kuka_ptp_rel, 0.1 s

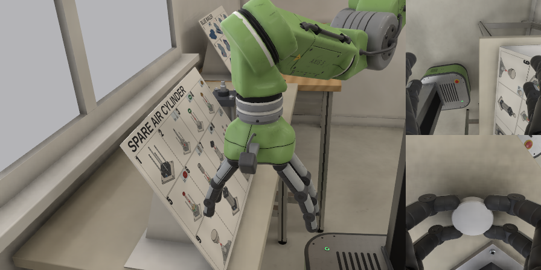R joints -23 -16 29 81 142 114 38, 385 -65 809, 0 0 -100, -61 79 0, 23, tips 19 -21 129, 18 19 128, -18 18 128, -18 -20 129. L joints 55 16 39 55 125 141 -120, 371 610 983, 0 0 -100, 98 -18 0, 126, tips 18 74 147, 18 -74 147, -18 -74 147, -18 74 147. Torso joints 812. Base. Camera 357 1088 1339, 17 -88 -44, -99 -15 -8

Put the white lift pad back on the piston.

R: PTP_REL {A1 -0.01, A2 -0.53, A3 0.89, A4 0.64, A5 -0.77, A6 1.45, A7 -0.76}
R: GRIP(8.2)
R: SET_index({index_x 0.0, index_y 0.9, index_z 0.5})
R: SET_middle({middle_x 0.0, middle_y 0.9, middle_z 1.0})
